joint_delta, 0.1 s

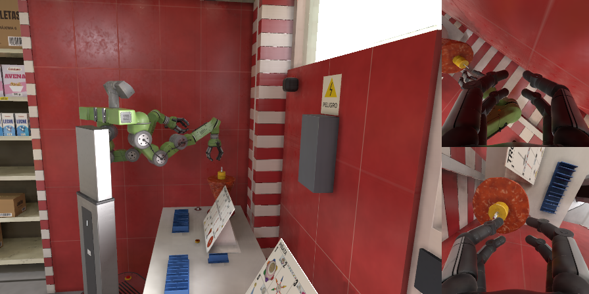R joints 10 41 67 8 66 -156 -97, 624 -300 426, 1 -1 -100, -90 44 -1, 37, tips 19 -27 146, 18 26 146, -18 26 146, -18 -26 146. L joints -41 -3 86 75 14 -108 -107, 544 -84 638, 89 -30 -35, 45 38 81, 23, tips 19 19 146, 18 -20 147, -18 -20 147, -18 20 147. Torso joints 768. Base. Camera -835 -1679 864, 73 66 -17, 67 -74 1

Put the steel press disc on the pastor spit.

R486436604460513485542489t500507498i500491498m500491498r500509498 L500500500500500500500501t500500501i500500500m500499500r500500500 B500500500
